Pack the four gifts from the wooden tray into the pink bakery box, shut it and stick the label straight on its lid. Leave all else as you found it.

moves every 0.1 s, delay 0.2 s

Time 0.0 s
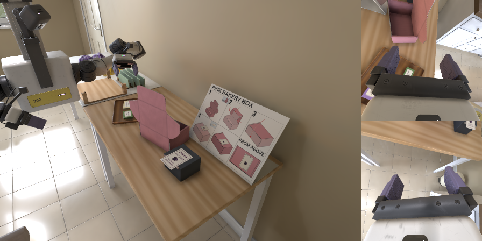C532 R363615422570564532566460436094e268637401 L431595513536558427418482445094e424592625

hold
R500499500 L500499500
R500495500e500495500 L500495500e500495500
R500490500e500490500 L500490500e500490500
R500486500e500485500 L500486500e500485500
R500483500e500482500 L500482500e500481500
R500478500e500478500 L500478500e501479499
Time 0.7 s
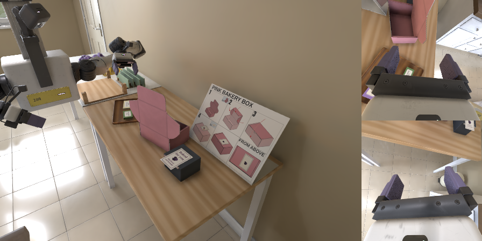C532 R363612422570564532566460436094e268633401 L431592513536558427418482445094e424589625

R500474500e501475499 L500474500e502479498
R500473500e502475499 L500473500e503480497
R500475500e502477499 L500475500e502479498
R500479500e500480500 L500479500e500479500
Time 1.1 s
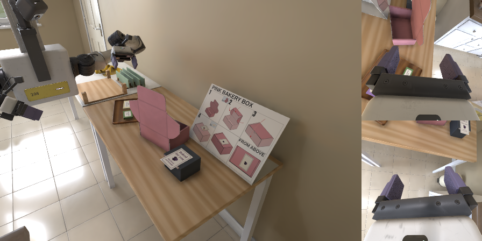C532 R363602422570564532566460436094e268623401 L431582514536558427418482445094e424580624

R500481500e500480500 L500481500e500479500
R500480500e500479500 L500479500e500479500
R500479500e500479500 L500479500e500479500
R500479500e500479500 L500479500e500479500
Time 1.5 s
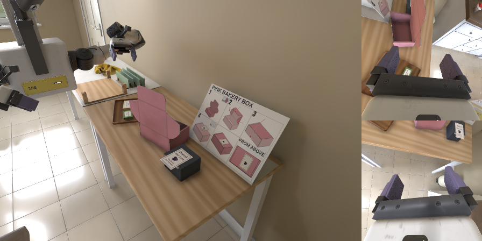C532 R363592422570564532566460436094e269614401 L431573514536558427418482445094e424571624

R500480500e500480500 L500480500e500479500
R500480500e500480500 L500481500e500479500
R500479500e500479500 L500479500e500479500
R500479500e500479500 L500479500e500478500
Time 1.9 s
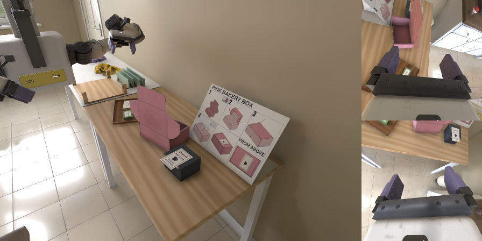C532 R363584422570564532566460436094e269606401 L431564514536558427418482445094e424562624

R500479500e500479500 L500479500e500478500
R500479500e500479500 L500479500e500478500
R500478500e500478500 L500478500e500478500
R500478500e500478500 L500478500e500478500
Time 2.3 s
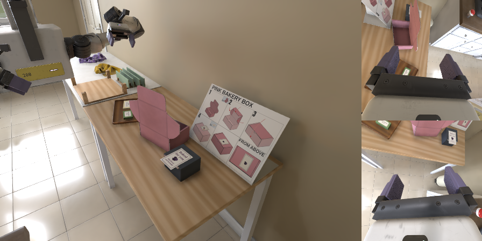C532 R363575422570564532566460436094e269596401 L431555514536558427418482445094e424553624

R500478500e500478500 L500478500e500478500
R500478500e500478500 L500478500e500478500
R500479500e500478500 L500479500e500477500
R500478500e500477500 L500478500e500477500
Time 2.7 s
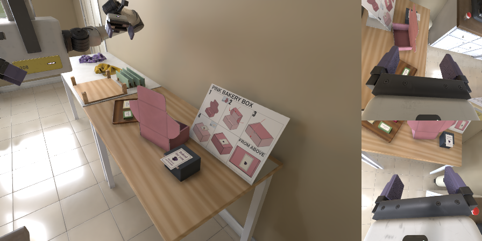C532 R363565422570564532566460436094e269587401 L431546514536558427418482445094e424544624

R500477500e500477500 L500477500e500477500
R500478500e500478500 L500478500e499476501
R500482500e499480501 L500482500e497476502
R500487500e498485501 L500487500e497479503
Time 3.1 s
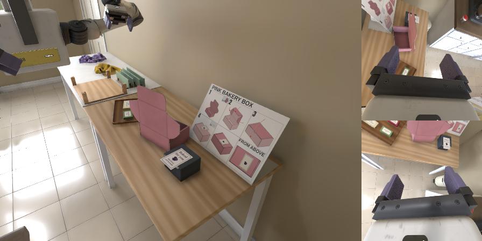C532 R363555422570564532566460436094e269577401 L431536513536558427418482445094e424534624

R500492500e499491500 L500492500e499488503
Le500497500
hold
hold
